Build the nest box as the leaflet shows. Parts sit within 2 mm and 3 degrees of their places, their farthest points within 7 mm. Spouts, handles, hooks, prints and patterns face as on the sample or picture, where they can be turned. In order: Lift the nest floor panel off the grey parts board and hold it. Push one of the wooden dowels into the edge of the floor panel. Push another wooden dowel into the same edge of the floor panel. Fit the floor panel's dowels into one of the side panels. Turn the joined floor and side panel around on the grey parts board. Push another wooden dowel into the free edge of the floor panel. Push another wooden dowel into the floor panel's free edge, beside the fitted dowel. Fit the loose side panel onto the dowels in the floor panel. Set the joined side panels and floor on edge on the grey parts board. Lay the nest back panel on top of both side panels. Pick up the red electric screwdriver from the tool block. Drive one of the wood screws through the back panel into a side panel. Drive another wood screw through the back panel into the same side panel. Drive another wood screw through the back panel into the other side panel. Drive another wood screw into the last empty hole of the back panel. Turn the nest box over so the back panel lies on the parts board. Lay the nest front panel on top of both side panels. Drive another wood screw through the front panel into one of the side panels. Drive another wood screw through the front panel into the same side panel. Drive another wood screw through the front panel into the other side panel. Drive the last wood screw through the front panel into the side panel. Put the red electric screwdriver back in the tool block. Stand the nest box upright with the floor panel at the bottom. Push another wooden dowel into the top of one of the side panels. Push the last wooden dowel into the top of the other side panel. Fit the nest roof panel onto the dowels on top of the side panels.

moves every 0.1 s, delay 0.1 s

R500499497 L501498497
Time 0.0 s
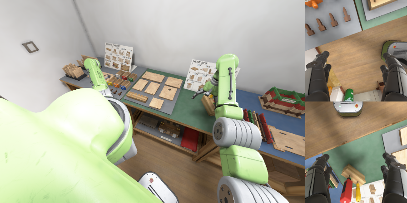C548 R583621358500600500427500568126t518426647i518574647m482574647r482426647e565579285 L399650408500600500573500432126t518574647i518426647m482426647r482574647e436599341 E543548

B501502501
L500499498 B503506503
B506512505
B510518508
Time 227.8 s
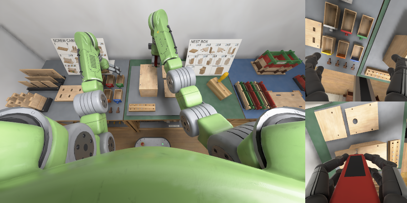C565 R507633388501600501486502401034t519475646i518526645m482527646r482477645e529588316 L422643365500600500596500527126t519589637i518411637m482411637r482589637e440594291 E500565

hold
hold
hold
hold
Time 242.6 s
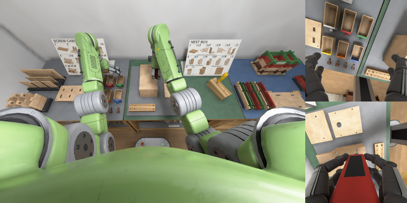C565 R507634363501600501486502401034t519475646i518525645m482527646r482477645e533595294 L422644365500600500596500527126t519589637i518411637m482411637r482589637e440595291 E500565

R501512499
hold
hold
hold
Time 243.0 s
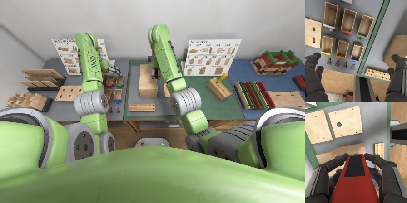C565 R507634363501600501486502401034t519476646i518525645m482527646r482477645e533595294 L422644365500600501596500527126t519589637i518411637m482411637r482589637e440595292 E500565

hold
hold
R502511498 Lt500501500i500499500m500499499r500501500
R502509498
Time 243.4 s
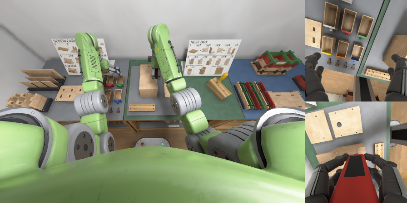C565 R507634363501600501486502401034t519476646i518525645m482527646r482477645e533595294 L422644365500600500596500527126t519589637i518411637m482411637r482589637e440595292 E500565

R502506498
R502501498
R501495498
R502488498
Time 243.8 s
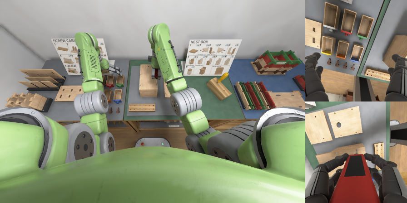C565 R507633362501600501485501401034t519476646i518526645m482527646r482477645e533594293 L422644365500600500596500527126t519590637i518410637m482410636r482590637e440595291 E500565

R507483498
R513482498
R524486498
R534491499
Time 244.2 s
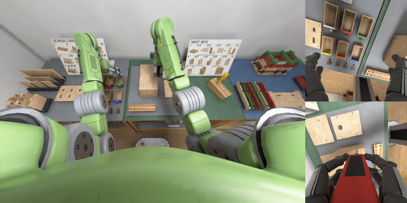C565 R511628362501600501484501401034t519476646i518526645m482527646r482477645e534590292 L422644364500600500596500527126t519590637i518410637m482410636r482590637e441595290 E500565

R543496500 L503499499
R549500501 L506500500
R551501501500501500500e519504499 L513501501500501500500
R550501500e518504500 L523502503500502500500
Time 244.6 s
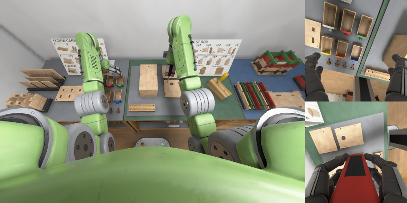C565 R530627363500600501484501401034t519476646i518526645m482527646r482477645e541589290 L423644365500600500596500527126t519590637i518410637m482410636r482590637e441595290 E500565

R549501500e518501500 L534504505500504500500
R550500500e518502503 L543505507500505500500e508501504
R550500499 L548507509500505500500
R550500498 L549507510500505500500
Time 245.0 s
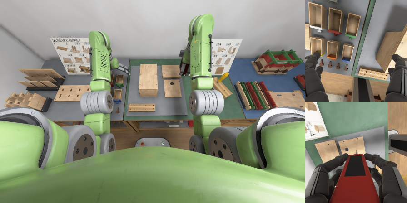C565 R552626363500600501483501401034t519476646i518526645m482527646r482477645e549589290 L439645368500600500598500521126t519590637i518410637m482410636r482590637e446595291 E500565

R549501499 L550507510500505499500
R549501499 L550507510501505499500
R549501499500501499500 L549506510501505500500
R548500499 L548506509500505500500
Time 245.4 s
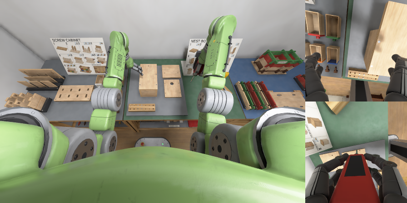C565 R573627363500600501483501401034t519476646i518526645m482527646r482477645e557589290 L460648373500600500599500514126t519590637i518410637m482410636r482590637e454596296 E500565

R548500500 L548507510500506499500
R547500500 L548507510501506499500
R542500499 L543508508501505499500
R535499499 L536510506501504499500
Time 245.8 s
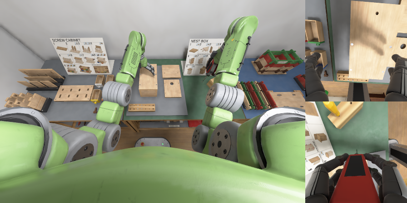C565 R594628364500600500482500402034t519476646i518526645m482527646r482477645e566588294 L482652378499600499600501505126t519590637i518410637m482410636r482590637e463595302 E500565

R524498499 L524511504
R513498498 L513511502501501499500
R504498498 L503509500
R499498498 L499506499
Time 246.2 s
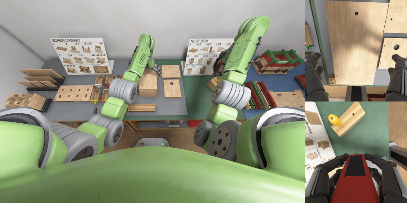C565 R604629364500600501482501402034t519476646i518526645m482527646r482477645e571586296 L491657380500600500600500502126t519590637i518410637m482410636r482590637e468596306 E500565

R498497498
hold
hold
hold
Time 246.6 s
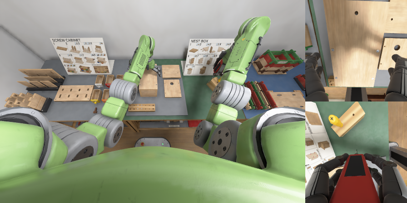C565 R604628364501600501482501402034t519476646i518526645m482527646r482477645e572587296 L491658380500600500600500502126t519590637i518410637m482410636r482590637e469597306 E500565

hold
hold
hold
hold
hold
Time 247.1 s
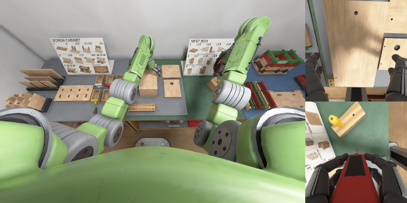C565 R604628364501600501482501402034t519476646i518526645m482527646r482477645e572587296 L491658380500600500600500502126t519590637i518410637m482410636r482590637e468597306 E500565

R497498499 L497499498
R496498499
hold
L498499498
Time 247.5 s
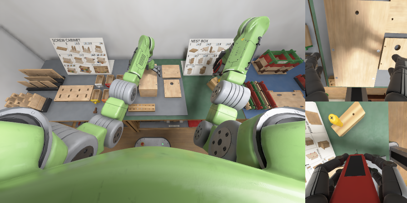C565 R603628364501600501482501402034t519476646i518526645m482527646r482477645e572587296 L491658380500600500600500502126t519590637i518410637m482410636r482590637e468597305 E500565

hold
hold
L499502498t500496502i500505503m500506503r500494503
L499507498t500485507i500521509m500522509r500478509
L498512498500501500500t500496502i500506503m500506503r500493503
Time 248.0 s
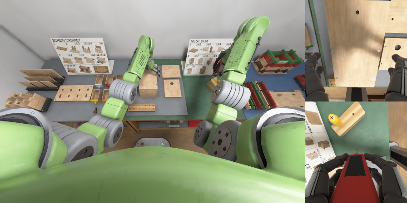C565 R603628364501600501482501402034t519476646i518526645m482527646r482477645e572587296 L491658380500600500600500502126t519589637i518411637m482411637r482589637e468598305 E500565

L498514498t500486506i500522508m500521508r500478508
L498513498t500500502i500497501m500497501r500504501
L498510499t500505499i500491497m500492497r500510497
L499509498t500510496i500488495m500488495r500511495
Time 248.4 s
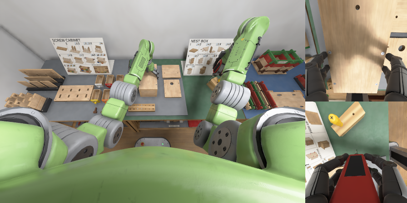C565 R603628364501600501482501402034t519476646i518526645m482527646r482477645e572587296 L490664380500600500600500501126t519577643i518424644m482424644r482577643e468600305 E500565

L499504499t500506496i500492495m500492495
Li500497498m500497498r500503498
L498500498r500500499
Li500501500r500499500
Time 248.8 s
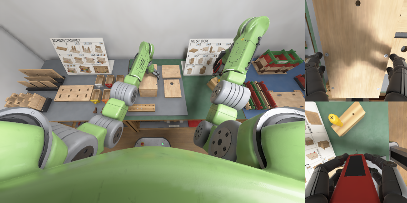C565 R603628364501600501482501402034t519476646i518526645m482527646r482477645e572587296 L490667380500600500600500501126t519586639i518413639m482414639r482587639e468601305 E500565

L499499498
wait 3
Lt500495503i500504503m500505503r500496503
hold
Lt500496503i500504503r500495503
